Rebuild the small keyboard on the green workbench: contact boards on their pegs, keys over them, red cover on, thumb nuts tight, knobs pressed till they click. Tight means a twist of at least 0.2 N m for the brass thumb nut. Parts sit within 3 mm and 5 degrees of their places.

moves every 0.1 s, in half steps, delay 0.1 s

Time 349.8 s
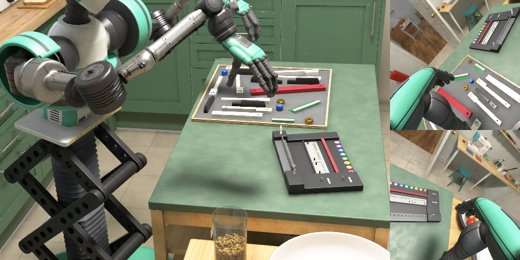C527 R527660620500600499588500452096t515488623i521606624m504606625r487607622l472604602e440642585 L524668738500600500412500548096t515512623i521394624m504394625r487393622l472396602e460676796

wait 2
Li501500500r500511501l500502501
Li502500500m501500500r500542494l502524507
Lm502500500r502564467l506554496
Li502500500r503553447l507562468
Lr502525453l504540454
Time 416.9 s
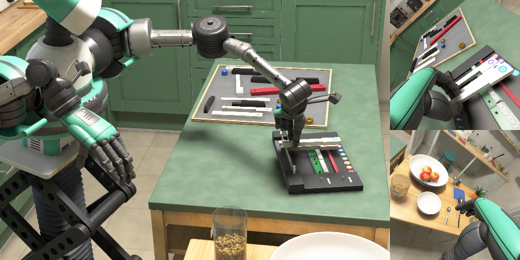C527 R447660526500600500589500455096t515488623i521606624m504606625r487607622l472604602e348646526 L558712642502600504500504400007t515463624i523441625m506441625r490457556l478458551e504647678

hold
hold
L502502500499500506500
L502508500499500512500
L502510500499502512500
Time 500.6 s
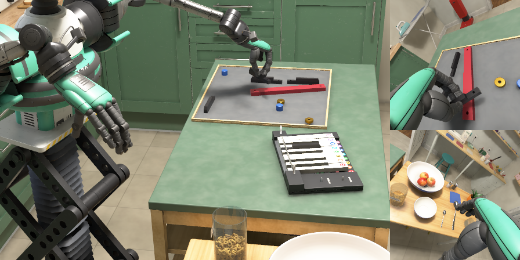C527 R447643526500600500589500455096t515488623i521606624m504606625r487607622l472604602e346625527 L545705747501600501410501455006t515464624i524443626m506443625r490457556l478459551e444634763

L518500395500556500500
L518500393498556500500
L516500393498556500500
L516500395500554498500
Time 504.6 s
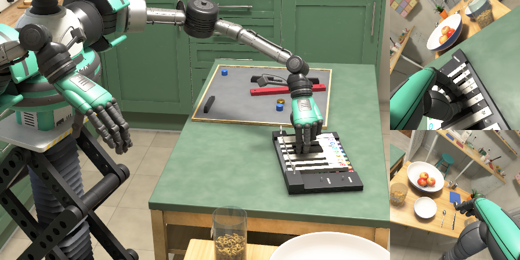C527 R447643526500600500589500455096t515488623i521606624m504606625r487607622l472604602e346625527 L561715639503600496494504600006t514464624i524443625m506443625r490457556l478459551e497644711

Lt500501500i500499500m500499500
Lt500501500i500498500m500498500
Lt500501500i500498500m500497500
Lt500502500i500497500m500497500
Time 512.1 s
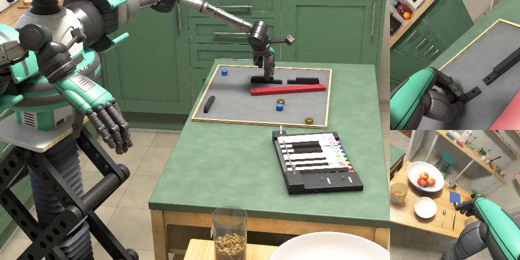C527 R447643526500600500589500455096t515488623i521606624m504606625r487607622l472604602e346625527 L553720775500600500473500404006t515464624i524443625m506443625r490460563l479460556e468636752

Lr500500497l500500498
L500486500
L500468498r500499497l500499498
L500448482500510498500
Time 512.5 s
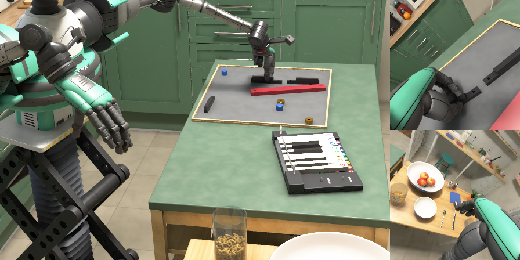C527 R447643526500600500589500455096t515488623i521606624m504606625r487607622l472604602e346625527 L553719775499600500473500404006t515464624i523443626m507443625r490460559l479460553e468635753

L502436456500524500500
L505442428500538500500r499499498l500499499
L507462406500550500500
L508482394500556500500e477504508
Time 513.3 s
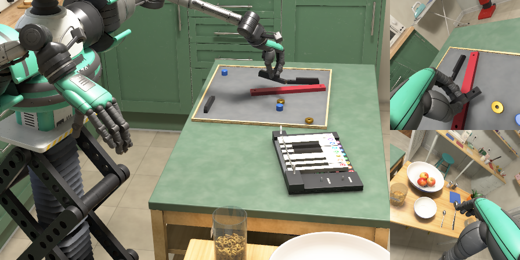C527 R447643526500600500589500455096t515488623i521606624m504606625r487607622l472604602e346625527 L555705744501600501425501434006t515464624i523443626m507443625r490458556l478458551e459635758

L508500388498558500500
L508500388498558500500
L506500388500558500500
L506500390500560500500
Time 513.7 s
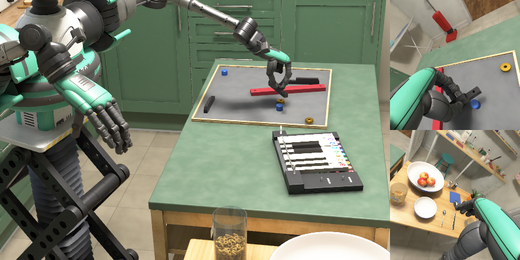C527 R447643526500600500589500455096t515488623i521606624m504606625r487607622l472604602e346625527 L556705720501600501404501472006t515464624i523443626m507443625r490458556l478458551e462634756

L508498390498560500500
L508498390498558498500
L506500390498558498500
L506500390500558500500
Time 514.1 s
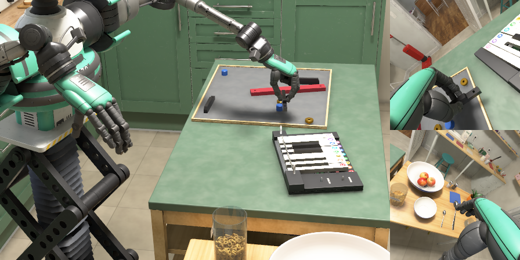C527 R447643526500600500589500455096t515488623i521606624m504606625r487607622l472604602e346625527 L557705696502600501401502515006t515464624i523443626m507443625r490458556l478458551e469634752

L508500390500558500500t501485495i499509497r500499500e552490459
L508500388498558500500
L510496390498558498500
L506500390498558498500
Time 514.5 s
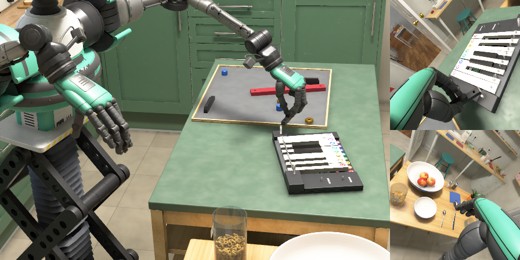C527 R447643526500600500589500455096t515488623i521606624m504606625r487607622l472604602e346626527 L559705673502600500417502555006t515465624i524443626m507444625r490458556l478458551e480632743

L506500390498558500500
L508500390500558500500
L508498390500558498500
L506500394498556498500
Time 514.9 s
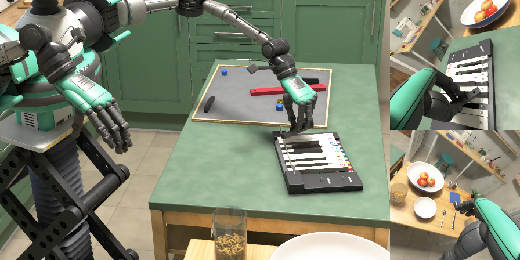C527 R447643526500600500589500455096t515488623i521606624m504606625r487607622l472604602e346626527 L560706649501600499448502585006t515465624i524444626m507444625r490457556l478458551e491634728

L505500402498552500500
L503504418498544500500
L504508434500536498500
L502514454500526498500
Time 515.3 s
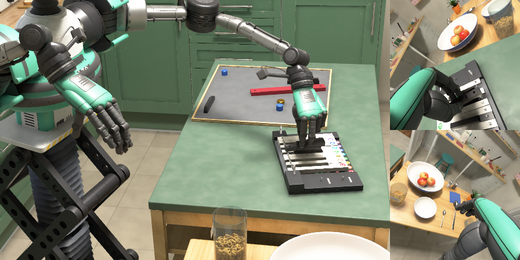C527 R447643526500600500589500455096t515488623i521606624m504606625r487607622l472604602e346626527 L562706628501600497483503598006t515465624i524444626m507444625r490457556l478458551e498640707

L500518474498514498500
L499518490498506500500
L500508498500502500500
hold
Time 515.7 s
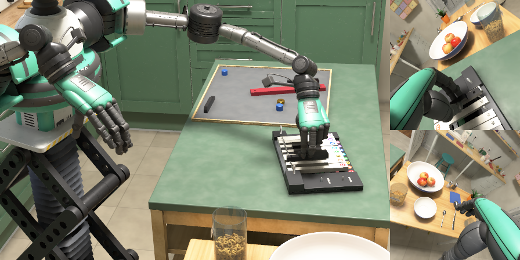C527 R447643526500600500589500455096t515488623i521606624m504606625r487607622l472604602e346626527 L562710621501600496496504600006t515465624i524444626m507444625r490457556l478458551e499644697

hold
L500500500
L500502500500498496500e502492504
L500504498499498492500
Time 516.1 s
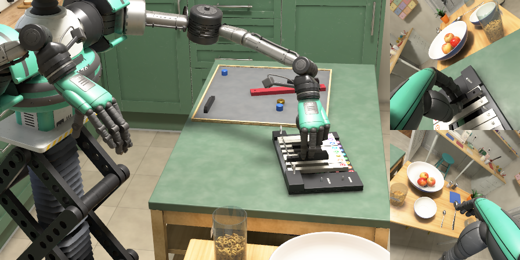C527 R447643526500600500589500455096t515488623i521606624m504606625r487607622l472604602e346626527 L562710621501600497496503600006t515465624i524444626m507444625r490457556l478458551e499644697

L498504498499498492500
L498510500501500494500
L500512500500500496500
L500516500
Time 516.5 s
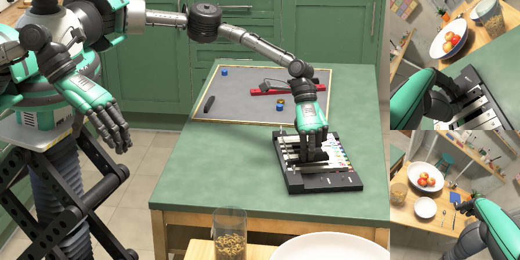C527 R447643526500600500589500455096t515488623i521606624m504606625r487607622l472604602e346625527 L562711621506600497495504600006t515465624i524444626m507444625r490457556l478458551e499643699

L500516500
L500514500500500502500
L500510500500500504500
L502508502499500508500
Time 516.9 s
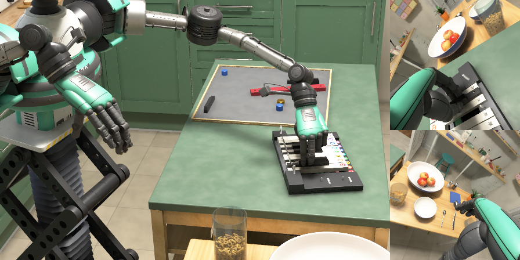C527 R447643526500600500589500455096t515488623i521606624m504606625r487607622l472604602e346625527 L562715621506600496495504600006t515465624i524444625m507444625r490457556l478458551e499645698

hold
L500502500
hold
hold
Lt501488496i499506498m499506498
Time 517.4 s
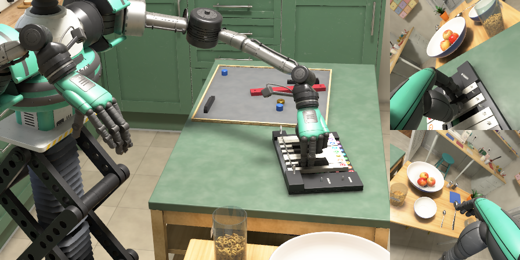C527 R447643526500600500589500455096t515488623i521606624m504606625r487607622l472604602e346625527 L562716621503600496495504600006t515465624i524444625m507444625r490457556l478458551e499646696

L500498500t500496499i500502499m500502499
Lt500501500i500499500m500499500
Lt500501500i500499500
Lt500502500i500498500m500498500
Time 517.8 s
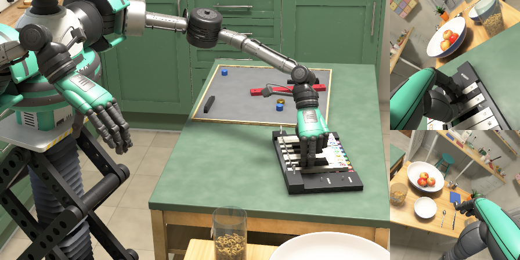C527 R447643526500600500589500455096t515488623i521606624m504606625r487607622l472604602e346625527 L562715621503600496495504600009t515466624i524443626m507442626r490457556l478458551e499646696

Lt500502500i500498500m500498500
hold
Li500497500m500497500r500501502l500501502
Lt500499500r500503503l501502503
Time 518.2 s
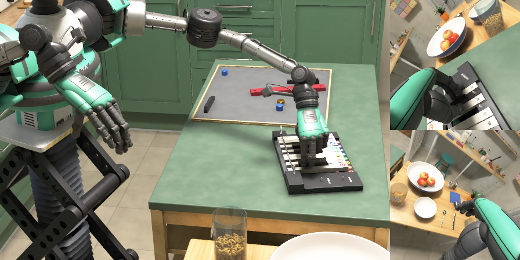C527 R447643526500600500589500455096t515488623i521606624m504606625r487607622l472604602e346625527 L562715621503600496495504600013t515468624i524441626m507440626r490458556l478458551e499646696

Lm500499500r500502506l501502506
Li499500500r500501504l500500504
Lr500500503l500500503
Lr500500502l500500502
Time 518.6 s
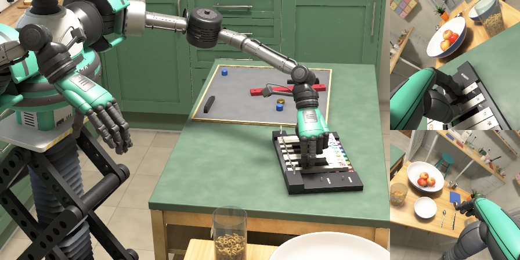C527 R447643526500600500589500455096t515488623i521606624m504606625r487607622l472604602e346625527 L562715621503600496495504600013t515467624i524439626m507439626r490460562l478460557e499646696

Lr500500502
Lr500500502
L500496500r500500502l500500501
L500480500r500500502
L497464506t500503500i500497500m500498499
L485454529502492500500l501501501
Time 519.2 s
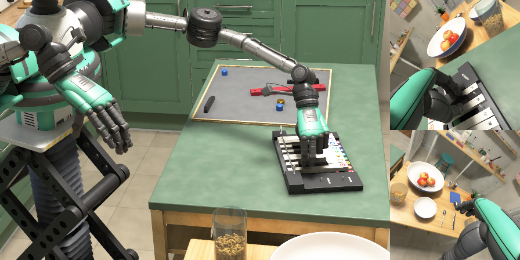C527 R447643526500600500589500455096t515488623i521606624m504606625r487607622l472604602e346625527 L562714621503600496495504600013t515467624i523439626m507439626r490460565l478460559e499646697

L471454558502482500500e489456597
L454470586500472502500e472456626
L443488601500468502500e456466631
L440498607500466502500e443476623
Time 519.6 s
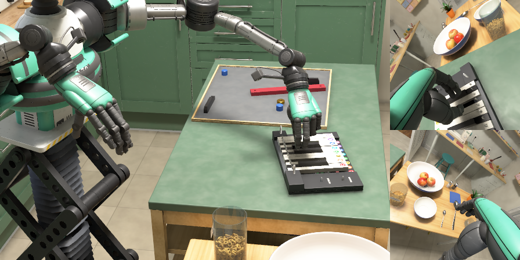C527 R447643526500600500589500455096t515488623i521606624m504606625r487607622l472604602e346625527 L557706632503600498483503598018t514470624i523436626m507437625r490460566l479461560e497638715

L440498607500466502500e431482614
L440500607500466502500e422488605
L440502607502466502500
L440500605502466504500
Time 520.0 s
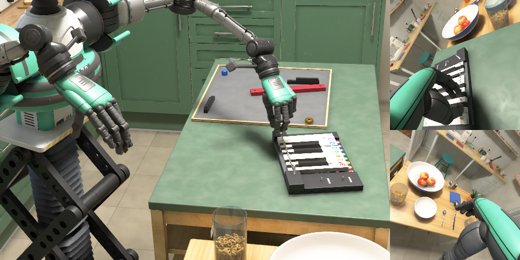C527 R447643526500600500589500455096t515488623i521606624m504606625r487607622l472604602e346625527 L544705655504600498458503591019t514470624i523436626m507437625r490460566l479461560e482634740

L440502607502466504500
L442502609502468502500
L442502609502466502500
L442500609502466502500
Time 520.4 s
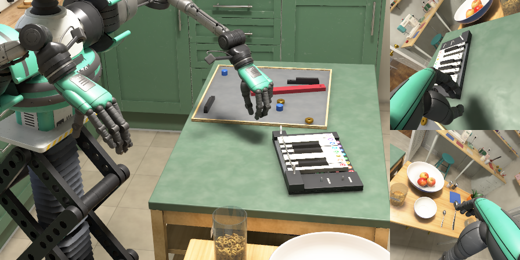C527 R447643526500600500589500455096t515488623i521606624m504606625r487607622l472604602e346626527 L531705677503600499437503578019t514470624i523436626m507437625r490460566l479461560e461634757

L442500609502466502500e379500533
L442502611502466504500e378500521
L442502611502466504500e381494509
L442502611502466502500e380488499
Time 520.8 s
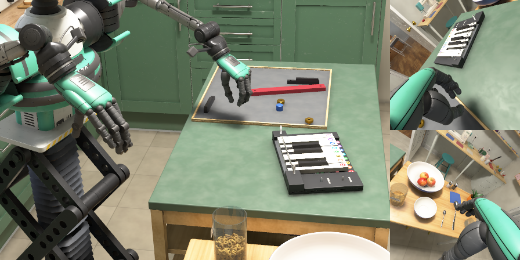C527 R447643526500600500589500455096t515488623i521606624m504606625r487607622l472604602e346625527 L519705700502600499419502559019t514470624i523436626m507437625r490460566l479461560e434634765

L444502607502468502500e388488490
L447506598502470502500
L454512586502474502500e431472484
L464520569502478502500e463454489
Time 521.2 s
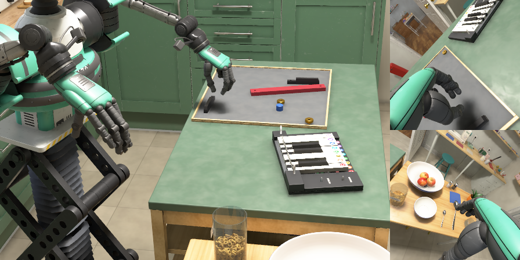C527 R446643526500600500589500455096t515488623i521606624m504606625r487607622l472604602e346625527 L507706722501600500408501538019t514470624i523436626m507437625r490460566l479461560e410632763

L473526554500484502500e491450493
L485530531500490502500e504472498
L493528513
L498516504
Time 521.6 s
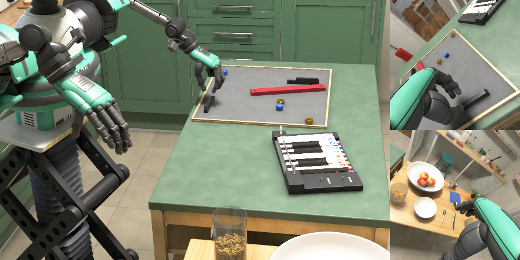C527 R447643526500600500589500455096t515488623i521606624m504606625r487607622l472604602e346625527 L501711734500600500403500526019t514470624i523436626m507437625r490460566l479461560e406623761

L500504500
hold
hold
L502512498
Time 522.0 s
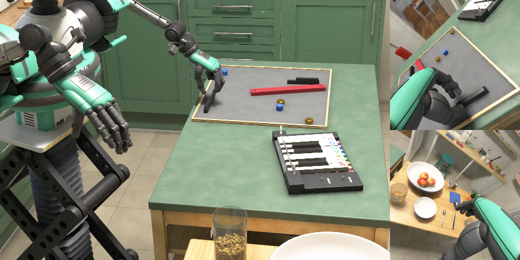C527 R447643526500600500589500455096t515488623i521606624m504606625r487607622l472604602e346626527 L500713734500600500403500526019t514470624i523436626m507437625r490460566l479461560e406624761

L502524496
L502528496
L502524500
L500518500
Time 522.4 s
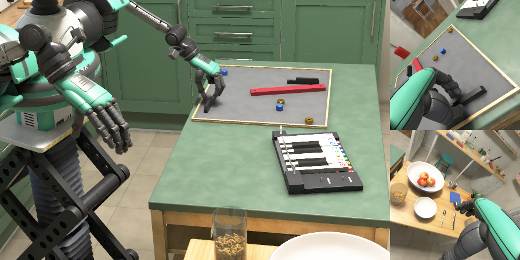C527 R447643526500600500589500455096t515488623i521606624m504606625r487607622l472604602e346626527 L501717733500600500403500526019t514470624i523436626m507437625r490460566l479461560e408626762

L500512500
L500506500
hold
hold
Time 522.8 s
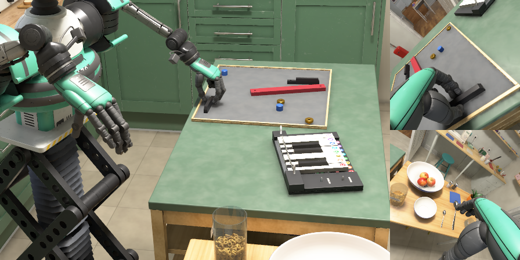C527 R447643526500600500589500455096t515488623i521606624m504606625r487607622l472604602e346626527 L501720734500600500403500526019t514470624i523436626m507437625r490460566l479461560e409628763

Lt501497500i500503500m499502500
Lt501495500i500505500m499504500
Lt500495500i500506500
Lt500495500i500506500m500504500
Lt500496500i500506500m500504500
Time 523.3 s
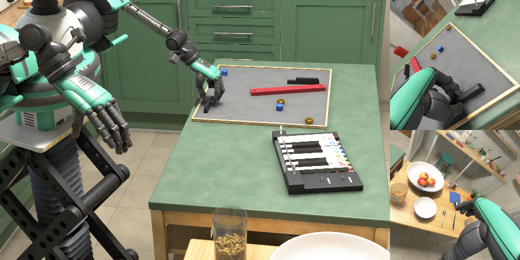C527 R447643526500600500589500455096t515488623i521606624m504606625r487607622l472604602e346626527 L501720734500600500403500526010t515466624i524441626m506440625r490460566l479461560e409628762

Lt500501500i500501500m500504501
Lt500497499i500503499m500501500
Lt501489496i499506497m500502498r500500498l500500498
Lt502482494i498509497m500505496r500500497
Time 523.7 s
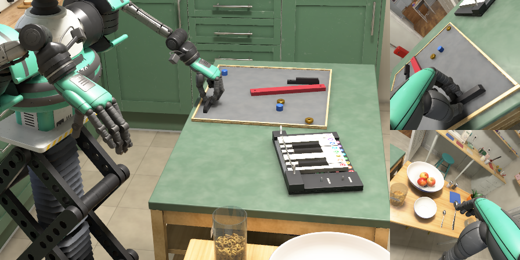C527 R447643526500600500589500455096t515488623i521606624m504606625r487607622l472604602e346626527 L501720734500600500403500526009t515466625i524443626m506442626r490460566l479461560e409628762

Lt502481493m500506496l501500497
Lt502483494i498509497m500507497r500500497l501499497
Lr500500497
Li498510496l501500498
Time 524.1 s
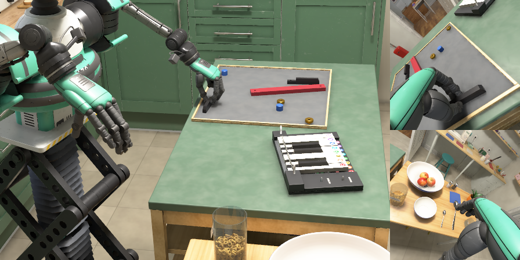C527 R447643526500600500589500455096t515488623i521606624m504606625r487607622l472604602e346626527 L501720734500600500403500526006t515464624i524443626m507442625r490460562l479461556e409628763

Lr500500497l500500498
hold
L500496500r500499497l500500498
L500482500
L502462496500498500500r500499498l500499498e484488497
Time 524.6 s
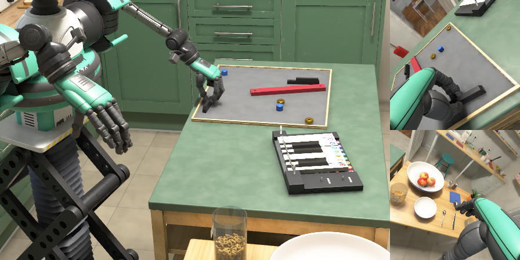C527 R447643526500600500589500455096t515488623i521606624m504606625r487607622l472604602e346626527 L501719734500600500403500526006t515464624i523443626m507442625r490460559l479460553e409628762

L514444479500488500500e480510496
L528436458500474500500
L546452438500460500500r500499499l500499499
L559470423500448500500
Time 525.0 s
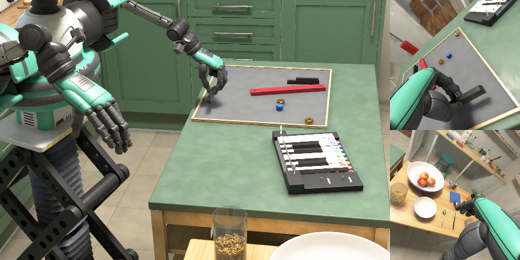C527 R446643526500600500589500455096t515488623i521606624m504606625r487607622l472604602e346625527 L505708728500600500401500513006t515464624i523443626m507442625r490459557l478459552e407630762

L566486416500444498500e621562515
L568494414500442498500t503484495i499509497r499498499e656538502
L566498412500442498500
L566496414500442498500
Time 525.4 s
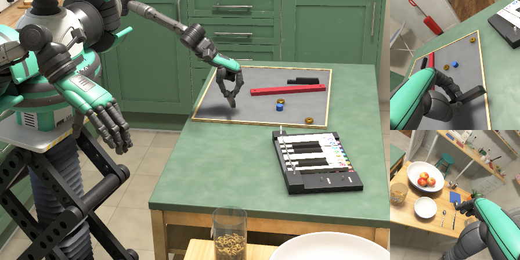C527 R447643526500600500589500455096t515488623i521606624m504606625r487607622l472604602e346626527 L518706710500600500404500472006t515464624i524443626m507442625r490458556l478459551e430642764

L564500413500442498500
L564498411500442498500
L564498409500444500500e655456384
L562498409500444500500e628470373
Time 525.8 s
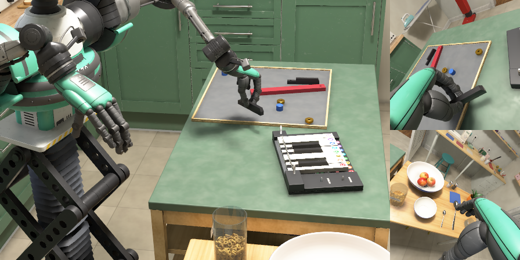C527 R447643526500600500589500455096t515488623i521606624m504606625r487607622l472604602e346625527 L532706692502600501424502435006t515464624i525443626m507442625r490457556l478459551e470633751

L560500409500444500500e604482367
L562496411500444498500e585490359
L562498413500444498500e565496357
L562498413500444498500e547506356
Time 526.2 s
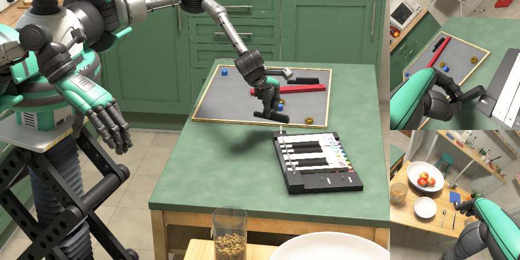C527 R447643526500600500589500455096t515488623i521606624m504606625r487607622l472604602e346625527 L545706674501600502457502410006t515464624i525443626m507442625r490457556l478459551e493628723

L557498421500448500500
L551502430500454500500t503484494m499508496
L543504444500462498500
L534510457500470498500
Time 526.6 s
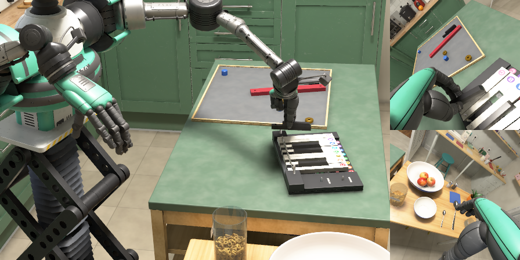C527 R447643526500600500589500455096t515488623i521606624m504606625r487607622l472604602e346625527 L557706657500600503493503400006t515464624i525443626m507442625r490457556l478459551e501632693

L522514474500482498500
L511518489500492498500
L506512499
hold
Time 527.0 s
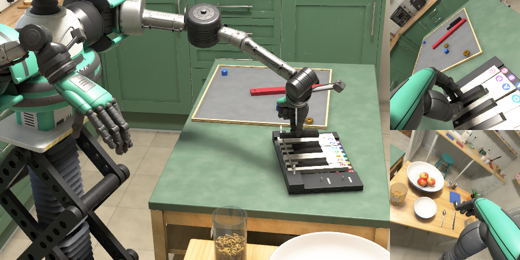C527 R447643526500600500589500455096t515488623i521606624m504606625r487607622l472604602e346625527 L561709652500600503505503400006t515464624i525443626m507442625r490457556l478459551e499639677

hold
hold
L500500500
hold
L498502500500496498500
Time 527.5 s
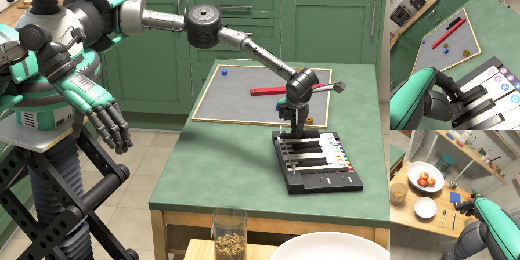C527 R447643526500600500589500455096t515488623i521606624m504606625r487607622l472604602e346625527 L561709652501600503504503400006t515464624i525443626m507442625r490457556l478459551e499639677

L498504502503490494500
L498506502503490492500
L498508500501496492500
L498510500501500494500
